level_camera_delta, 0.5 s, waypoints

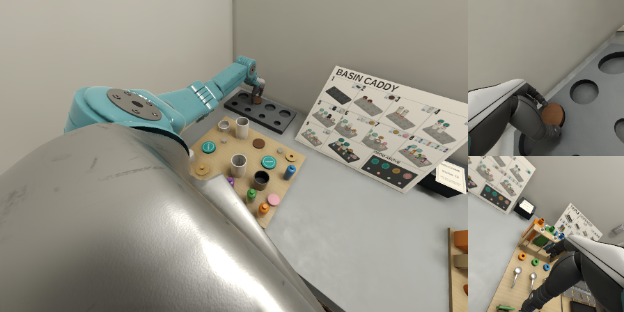R 536 337 -155, 1 100 0, 83 -1 56, 96, tips 15 -12 123, 21 106 124, 4 106 125. L 116 498 703, 0 100 0, -59 0 -81, 30, tips 16 -17 125, 15 -79 126, 6 -45 64. Base. Camera 538, 0 82 57, 100 0 0

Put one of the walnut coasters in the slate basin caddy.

R500500501500500501500 L500498500499501501504t500503500i500498500m500501501
